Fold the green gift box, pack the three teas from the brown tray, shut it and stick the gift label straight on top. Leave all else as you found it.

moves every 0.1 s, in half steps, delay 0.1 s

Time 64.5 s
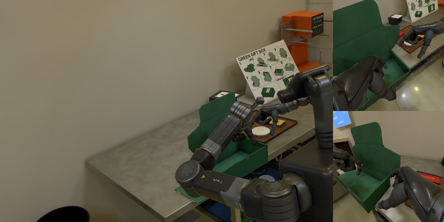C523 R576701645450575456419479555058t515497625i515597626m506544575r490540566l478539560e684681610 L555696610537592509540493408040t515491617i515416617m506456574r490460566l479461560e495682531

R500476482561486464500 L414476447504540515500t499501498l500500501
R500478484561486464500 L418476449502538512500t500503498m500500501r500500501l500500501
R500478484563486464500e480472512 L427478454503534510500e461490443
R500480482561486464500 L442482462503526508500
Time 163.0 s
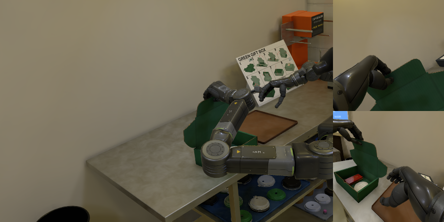C523 R592682670448581474422466552060t515510625i521584626m504584625r487585621l473587609e711676672 L529658646464566566539575447000t516463624i521448625m505450625r488451622l472446609e517667534

L506526489524500517500
L503530490524500517500
L503534490526498517500t501483494i499513495l501503499
L501536492526498517500
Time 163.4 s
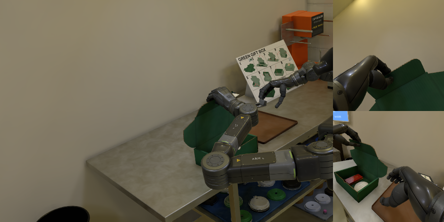C523 R592682670448581474422466552060t515510625i521584626m504584625r487585621l473587609e711676672 L531660643456545578526589463000t516461624i521447626m505449625r488450622l472445610e517676531

L501540492524498517500e505554491
L501542492524498517500e507552491
L501546492524500517500e511556491
L499548492524500515500e513558494
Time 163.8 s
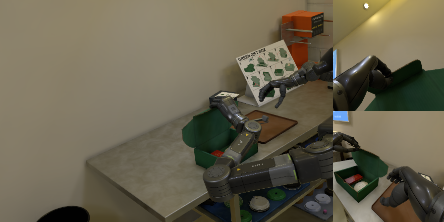C523 R592682670448581474421466552060t515510625i521584626m504584625r487585621l473587609e711676672 L532665642451526583515596478000t516462624i520449625m505449625r488450622l472447609e518687529

L497552496524498515500e514556500
L494554501524498515500i500510496r501505497e516550504
L491550507518500514500
L491542507513500510500t501486495i500506497m500503499r500504498
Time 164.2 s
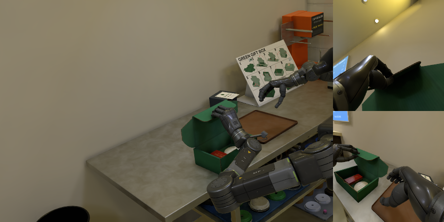C523 R591682670448581474422466552060t515510625i521584626m504584625r487585621l473587609e711676672 L532675641449502586502600498000t515463624i521450625m505449625r488449622l473448609e521698528

L496518503t500495498i499502499m500501499r500501500
L498494498495500495500t500499500i499499500m500500499r500500501l500499500
L501478494489500491500t501500500i499498500m500499500r500499500l500498500
L501472492487500488500t501501499i500498500m500498500r500498500l500497500
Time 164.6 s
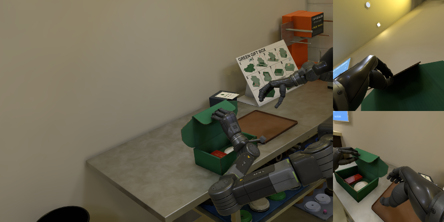C523 R591682670448581474421466552060t515510625i521584626m504584625r487585621l473587609e711676672 L532677641449499586499600501001t515465625i520449625m505448625r487448622l473448609e522700529

L501472494487500488500t500502499i500498500m500498500r500498499l500497500
L501472496487500490500t500505500i500493500m500493500r500495499l499493500
L501482496491500493500t500510500i500484500m500487500r500482500l499487500
Lt500510500i501481499m500485500r500485499l499488501
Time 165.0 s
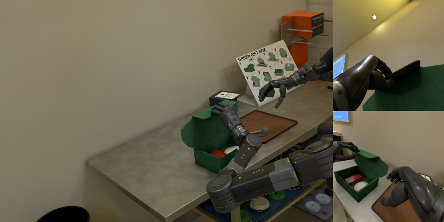C523 R591682670448581474421466552060t515510625i521584626m504584625r487585621l473587609e711676672 L532672641450510586506599492007t515467624i520445625m505444625r487445622l473444609e520696527

Lt500506500i501484498m500491500r501486499l500490501
Li501496500r500497499l499494500
Li500503501l500496500
Lr500502500l501498500
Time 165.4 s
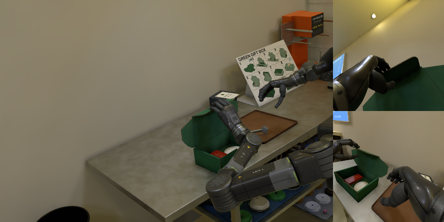C523 R591682670448581474421466552060t515510625i521584626m504584625r487585621l473587609e711676672 L532671641450513586508599490032t515476624i521426625m505430625r488428621l472429609e520696527

R498496498 Lm499501500
Ll501501500
Li500502500l500501500
hold
Lm500501500
hold
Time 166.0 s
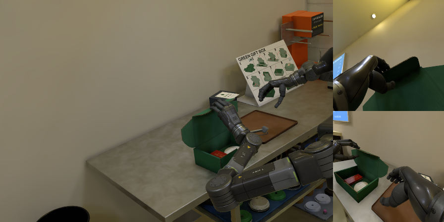C523 R591682670448581474421466552060t515510625i521584626m504584625r487585621l473587609e710676672 L532671641450512586508599490030t515476624i521430626m504430625r488430621l473428609e520696527

L500494498496500498500
L500482498491500493500
L505468493487500490500i500502500
L510458485483500488500i500501500e488456498
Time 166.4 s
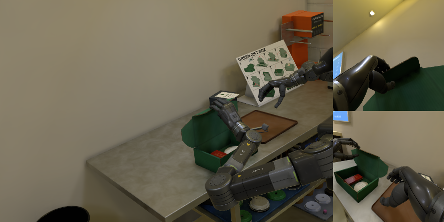C523 R591682670448581474421466552060t515510625i521584626m504584625r487585621l473587609e710676672 L532670641450516585510599487030t515476624i521431625m504431625r488430621l473428609e520694527

L513454477482500486500e487446494
L512450469480502483500i500499500
L503458460480506481500
L486474454483512478500
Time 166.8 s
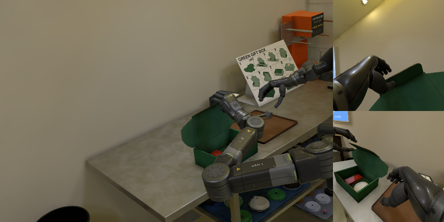C523 R591681670448581474421466552060t515510625i521584626m504584625r487585621l473587609e710676672 L535660636454534582521594473029t515476624i521431626m504431625r488430621l473428609e517684526

L465490443484522472500
L445500426483530461500
R494496501496502501500t500505500i500495500m500494500r500494500l500495500 L439504424485530460500
R483496510488506502500t500510500i500489500m500489500r500489500l500489500 L446502435488526464500e531464383
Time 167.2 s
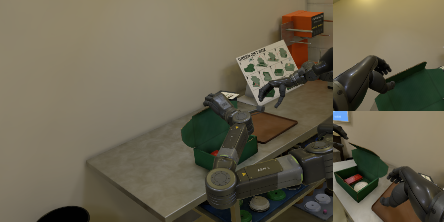C523 R591682670448581474422466552059t515510625i521584626m504584625r487585621l473587609e710676672 L527660623478553582535583456030t515476624i521431626m504431625r488430621l473428609e518676505

R473498519480510501500t500511500i500488500m500488500r500488500l500489500 L454504448490522468500e531462417
R471500524475512503500t500510500i500493500m500495500r500493500l500491500 L457506456490520470500e527474435
R466498528473514505500t500503500i500494500m500495500r500495500l500496500 L458508468489518472500
R460498531469516506500t500503500r500497500l500497500 L456508478489514472500
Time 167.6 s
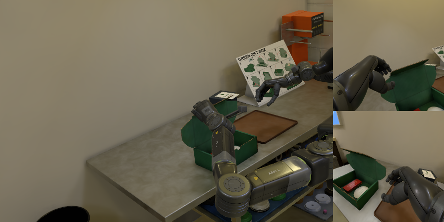C523 R585681674444576466426473562036t515522625i521572626m504573626r487573621l473574609e706677674 L518662613503561579545570444030t515476624i521431626m504431625r488430621l473428609e524669486

R457496535467516506500t500502499m500498499 L456510484489512472500
R455496537465518506500t500501500m500499500l499500500 L446518495488512468500e492508517
R453496536461518505500t500501500l500499500 L432528509483512459500
R457498533465518506500 L420538524480512451500
